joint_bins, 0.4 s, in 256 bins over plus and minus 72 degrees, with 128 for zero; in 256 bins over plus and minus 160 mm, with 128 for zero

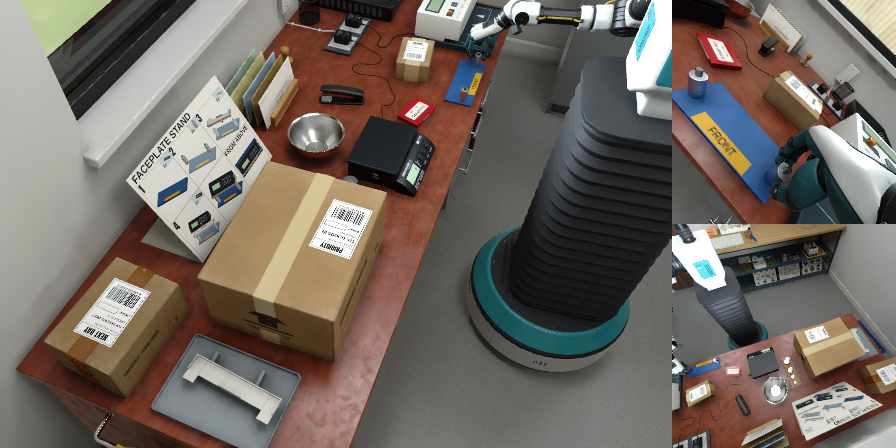R joints -5 42 93 46 -50 -8, 427 -444 47, 1 0 -100, 99 15 1, 22, tips 15 25 125, 23 62 126, 6 62 126, -10 40 66, -21 39 60. Torso joints 384. Base. Camera 443 1312 1284, 17 -59 -79, -97 -26 -1

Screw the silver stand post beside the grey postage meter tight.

128 128 128 128 128 128 8 129 145 123 127 121 125 128 121 124 128 128 126 128 128 126 128 128 128 128
